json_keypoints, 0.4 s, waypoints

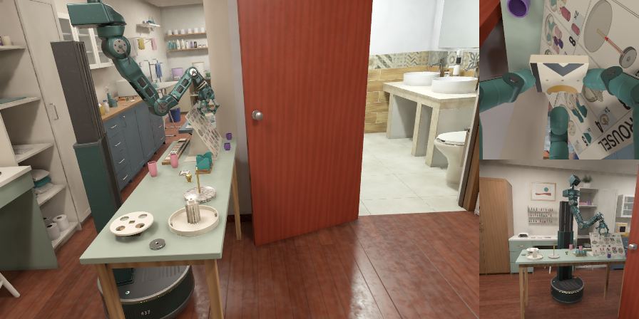R 494 214 254, 7 34 -94, -84 53 13, 44, tips 0 -34 152, 30 17 152, -19 11 149. Base. Camera 295 -1593 601, 18 92 -34, 97 -22 -7
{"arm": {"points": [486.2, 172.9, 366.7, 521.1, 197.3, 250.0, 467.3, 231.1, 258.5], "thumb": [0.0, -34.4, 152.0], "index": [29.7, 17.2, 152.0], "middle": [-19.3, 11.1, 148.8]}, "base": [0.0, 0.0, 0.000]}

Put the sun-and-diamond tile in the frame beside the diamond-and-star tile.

{"arm": {"points": [411.3, 250.8, 436.0, 450.8, 277.7, 323.2, 408.4, 303.4, 325.3], "thumb": [0.0, -26.0, 149.8], "index": [20.0, 11.9, 149.6], "middle": [-19.0, 11.0, 148.7]}, "base": [-0.1, 0.0, 0.000]}
